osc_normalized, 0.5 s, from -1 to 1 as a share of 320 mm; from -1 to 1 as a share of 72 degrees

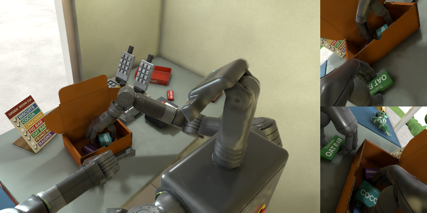R 550 2 36, 0 0 -100, 33 94 0, 65, tips 15 4 124, 21 85 126, 4 84 125, -13 86 122, -28 88 110. L 418 112 15, 0 0 -100, -100 10 0, 40, tips 15 -20 124, 21 -75 125, 4 -75 125, -13 -76 122, -28 -78 110. Base. Camera -142 413 870, 53 -57 -63, -68 -73 8

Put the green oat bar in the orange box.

[0.000, 0.000, 0.000, 0.000, 0.000, 0.000, -0.33, -0.001, 0.007, 0.000, 0.000, 0.000, 0.000, 0.000, 0.000, 0.000, 0.000, 0.000, 0.000, 0.000, 0.000, 0.000, 0.000, 0.000, 0.000, 0.000, 0.000, 0.000, 0.62, 0.000, -0.020, -0.001, 0.000, 0.023, 0.000, 0.000, 0.023, 0.000, 0.000, 0.028, 0.000, 0.001, 0.020, 0.000, 0.000, 0.000, 0.000]
